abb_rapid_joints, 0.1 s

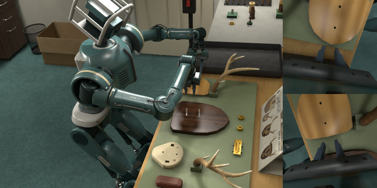R joints 74 -4 -78 85 -106 89 -5, 390 147 61, 0 21 -98, 100 1 0, 30. L joints 25 66 -18 111 -96 100 -60, 388 350 54, -1 -22 -98, -100 0 1, 30. Torso joints 317. Base. Camera 682 -1246 1118, -30 75 -60, 95 30 -10
T_ROB_R: MoveAbsJ [74.0,-3.8,-77.9,85.2,-106.5,89.3,-4.9], vmax, fine, tool0;
T_ROB_R: g_MoveTo 29.8;
T_ROB_L: MoveAbsJ [25.3,66.3,-18.0,110.8,-95.9,100.0,-60.0], vmax, fine, tool0;
T_ROB_L: g_MoveTo 30.3;
Set_torso [316.8];
Set_base [0.0,0.0,0.0];

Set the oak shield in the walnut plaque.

T_ROB_R: MoveAbsJ [73.6,-3.8,-78.2,85.1,-106.9,88.7,-4.9], vmax, fine, tool0;
T_ROB_L: MoveAbsJ [25.3,66.3,-17.9,110.8,-95.8,100.0,-59.9], vmax, fine, tool0;
Set_base [0.0,-0.1,0.0];
